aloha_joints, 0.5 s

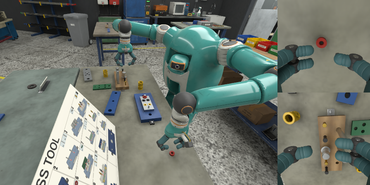R joints 85 73 -54 123 101 -99 96, 379 -212 167, 0 -1 -100, 90 -43 0, 34, tips 0 -26 129, 12 25 130, -12 25 131. L joints 87 73 -83 92 -84 76 17, 502 327 41, -1 -1 -100, 94 -34 0, 30, tips 0 24 129, 12 -23 131, -12 -23 131. Torso joints 470. Base. Camera 834 517 553, -51 -65 -57, -80 60 3
[1.520, 1.277, -1.445, 1.601, -1.460, 1.318, 0.292, 0.24, 0.000, 0.024, 0.129, 0.012, -0.023, 0.131, -0.012, -0.023, 0.131, 1.485, 1.266, -0.940, 2.140, 1.761, -1.721, 1.679, 0.27, 0.000, -0.026, 0.129, 0.012, 0.025, 0.130, -0.012, 0.025, 0.131, 0.470, 0.000, 0.000, 0.000]

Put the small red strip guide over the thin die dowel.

[1.452, 1.257, -1.463, 1.587, -1.511, 1.242, 0.284, 0.12, 0.000, 0.017, 0.129, 0.012, -0.012, 0.131, -0.012, -0.012, 0.131, 1.485, 1.265, -0.941, 2.141, 1.760, -1.721, 1.681, 0.27, 0.000, -0.026, 0.129, 0.012, 0.025, 0.130, -0.012, 0.025, 0.131, 0.470, 0.000, 0.000, 0.000]
